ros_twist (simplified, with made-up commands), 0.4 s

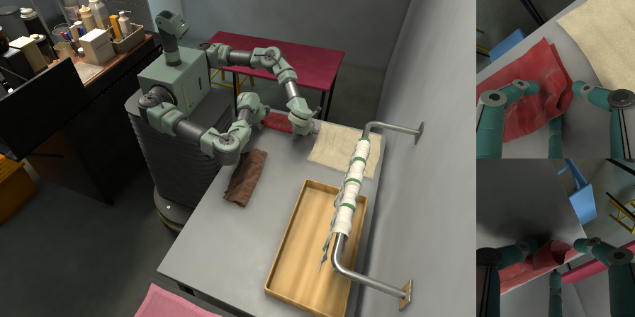R 368 124 812, 0 58 -82, -46 73 51, 55, tips 0 -35 146, 31 18 147, -31 18 147. L 584 122 809, 0 57 -82, 100 -3 -2, 50, tips 0 33 146, 28 -16 147, -28 -16 147. Base. Camera 779 -950 1769, -31 61 -73, 91 41 -4

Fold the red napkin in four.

right_twist: {linear: {x: -0.009, y: -0.002, z: 0.005}, angular: {x: 0.00, y: 0.00, z: 0.00}}
right_gripper: {position: 0.059}
right_thumb: {thumb_x: 0.000, thumb_y: -0.003, thumb_z: 0.001}
right_index: {index_x: 0.000, index_y: 0.000, index_z: 0.000}
right_middle: {middle_x: 0.000, middle_y: 0.000, middle_z: 0.000}
left_twist: {linear: {x: 0.005, y: -0.003, z: 0.006}, angular: {x: 0.00, y: 0.00, z: 0.00}}
left_gripper: {position: 0.050}
left_thumb: {thumb_x: 0.000, thumb_y: 0.000, thumb_z: 0.000}
left_index: {index_x: 0.000, index_y: 0.000, index_z: 0.000}
left_middle: {middle_x: 0.002, middle_y: 0.003, middle_z: 0.000}
cmd_vel: {linear: {x: 0.000, y: 0.000}, angular: {z: 0.000}}
